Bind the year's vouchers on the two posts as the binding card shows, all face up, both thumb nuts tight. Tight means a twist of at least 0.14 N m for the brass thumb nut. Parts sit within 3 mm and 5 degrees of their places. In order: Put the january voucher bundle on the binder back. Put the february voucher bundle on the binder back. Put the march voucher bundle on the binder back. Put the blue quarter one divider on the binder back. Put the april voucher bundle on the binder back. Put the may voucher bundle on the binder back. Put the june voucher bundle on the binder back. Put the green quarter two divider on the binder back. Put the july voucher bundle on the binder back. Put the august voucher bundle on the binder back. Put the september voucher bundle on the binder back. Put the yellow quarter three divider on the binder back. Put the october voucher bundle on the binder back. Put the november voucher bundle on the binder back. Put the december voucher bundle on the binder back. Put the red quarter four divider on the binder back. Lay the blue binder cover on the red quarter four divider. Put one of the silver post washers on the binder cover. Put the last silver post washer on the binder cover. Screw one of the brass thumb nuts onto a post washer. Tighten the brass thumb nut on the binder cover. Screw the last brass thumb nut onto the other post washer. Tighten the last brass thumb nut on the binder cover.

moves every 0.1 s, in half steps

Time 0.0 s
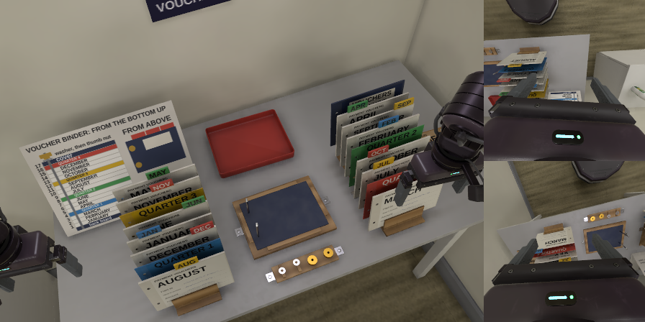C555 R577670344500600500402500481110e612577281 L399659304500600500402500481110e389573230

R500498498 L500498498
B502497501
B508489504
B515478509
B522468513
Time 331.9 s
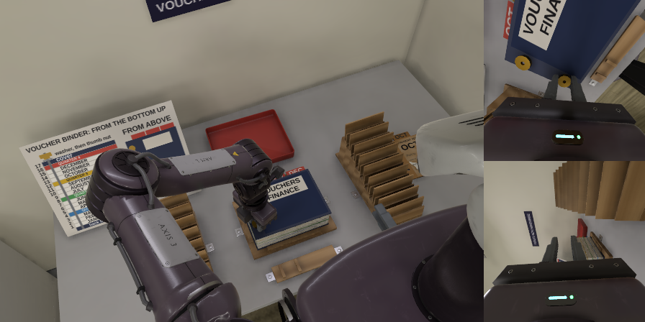C555 R566720363467500594506600502025e643671278 L490730361500600500557500418023e446614323

L500498498500580500500e502494502
L500498498500558500500
L502498498500542500500
L502498498500528500500e502498502
L500498498500516500500
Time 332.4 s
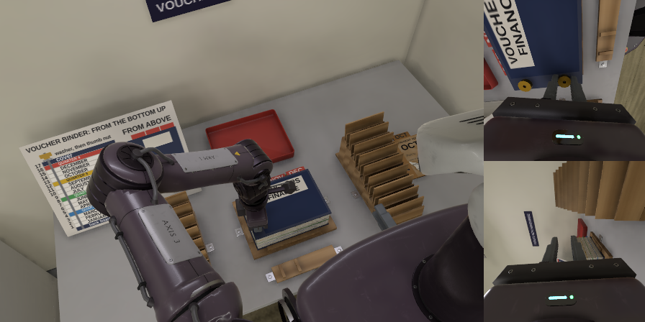C555 R566720363467500594506600502025e643671278 L490731361500600500510500400024e447613323

hold
hold
L500498498502500500515
L500498498502500500512
L500498498500502500500
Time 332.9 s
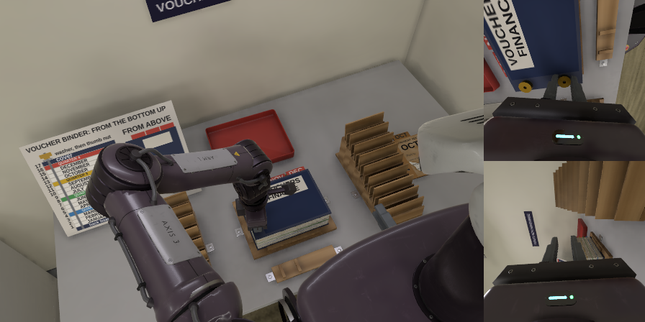C555 R566720363467500594506600502025e643671278 L490730361500600501508501400031e447613323

hold
hold
L500494498
L500484498
L500468496
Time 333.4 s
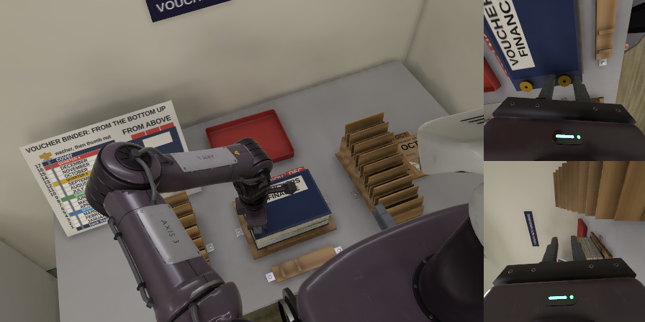C555 R566720363467500594506600502025e643671278 L490729361500600501507501400036e447612323

L501454492
L503440488
L507430480
L508424473
L508424471
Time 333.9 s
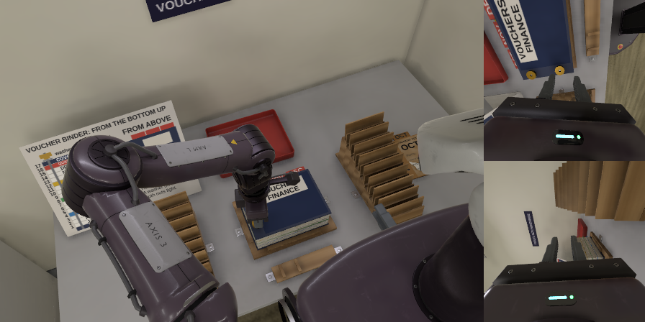C555 R566720363467500594506600502025e643671278 L492712357500600501507501400036e443602318

L507440478
L505462484
L501482492
hold
L500498498
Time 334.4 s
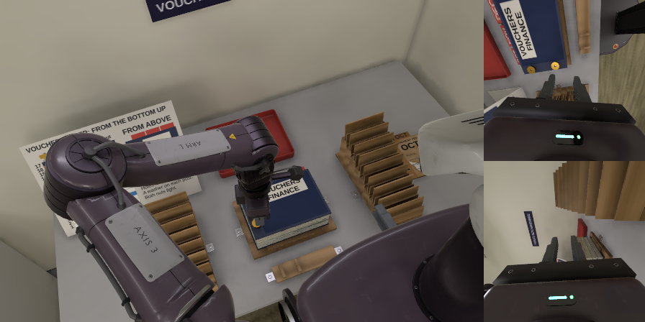C555 R566720363467500594506600502025e643671278 L493703354500600501507501400036e441597315

hold
hold
hold
hold
L500500496
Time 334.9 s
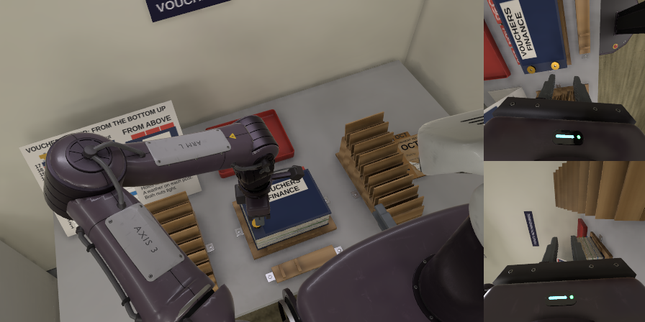C555 R566720363467500594506600502025e643671278 L493703354500600501507501400036e441596315

hold
hold
hold
hold
hold
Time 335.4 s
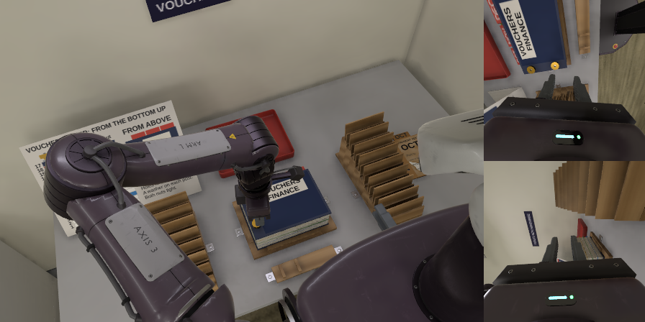C555 R566720363467500594506600502025e643671278 L493703353500600501507501400036e441597315

done
